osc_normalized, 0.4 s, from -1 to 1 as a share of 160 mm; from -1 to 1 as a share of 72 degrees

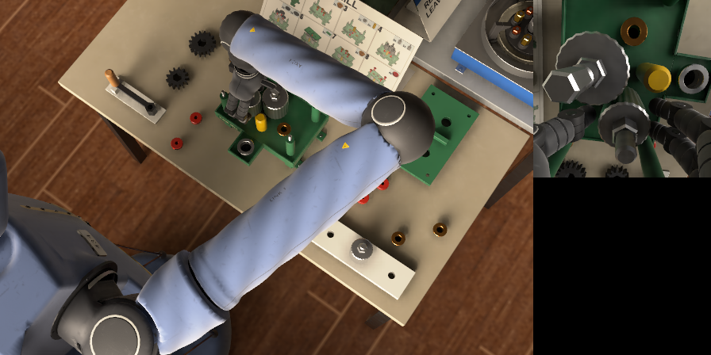R 663 -16 908, -2 2 -100, -100 -9 2, 61, tips 0 -43 176, 15 41 178, -15 41 178. Base. Camera 196 -504 2509, 19 20 -96, 59 -81 -5

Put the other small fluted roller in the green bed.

[0.003, -0.004, 0.051, 0.000, 0.000, 0.000, 0.18, 0.000, 0.000, 0.000, 0.000, 0.000, 0.000, 0.000, 0.000, 0.000, 0.000, 0.000, 0.000]
